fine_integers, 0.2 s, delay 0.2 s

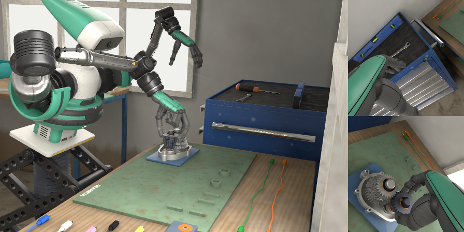R 510 -92 89, -1 -9 -100, 97 26 -3, 40, tips 15 19 124, 24 75 125, 6 75 125, -10 43 56, -22 42 51. L 380 330 266, 0 0 -100, -100 0 0, 96, tips 15 12 123, 21 -106 124, 4 -106 125, -13 -107 122, -28 -104 102. Base. Camera 963 -1169 422, -37 90 -23, 92 39 5
51025,-9201,8919,18787,24551,-1170,4046,1531,1949,12424,2356,7483,12514,588,7505,12508,-991,4288,5611,-2179,4163,5112,37975,32970,26550,22213,-22208,-12,9600,1504,1199,12308,2109,-10566,12423,401,-10620,12530,-1254,-10690,12154,-2815,-10437,10222,0,0,0

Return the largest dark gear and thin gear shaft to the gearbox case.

50973,-9015,9043,18887,24690,-874,2549,1691,5029,11442,2162,5859,12142,584,5878,11993,-1008,4282,5587,-2113,4078,5176,37933,32972,26564,22213,-22211,-2,9600,1504,1199,12309,2109,-10566,12423,401,-10620,12530,-1254,-10690,12154,-2815,-10437,10222,0,4,1
